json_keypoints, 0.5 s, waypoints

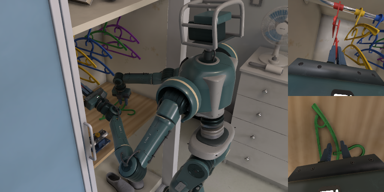R 590 -86 31, 5 -20 -98, -96 -30 2, 28. L 513 309 387, 91 2 41, 2 -100 2, 5. Base. Camera -388 1065 1084, 48 -68 -55, -82 -57 -1
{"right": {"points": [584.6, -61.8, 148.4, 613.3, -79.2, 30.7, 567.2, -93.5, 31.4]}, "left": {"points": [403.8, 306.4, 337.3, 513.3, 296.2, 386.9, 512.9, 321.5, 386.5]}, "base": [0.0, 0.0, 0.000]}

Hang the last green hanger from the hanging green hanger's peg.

{"right": {"points": [582.5, -60.2, 125.9, 611.0, -77.6, 8.2, 564.9, -91.8, 9.0]}, "left": {"points": [403.7, 319.3, 321.2, 513.1, 310.3, 370.7, 513.0, 330.6, 370.4]}, "base": [0.0, 0.1, 0.000]}
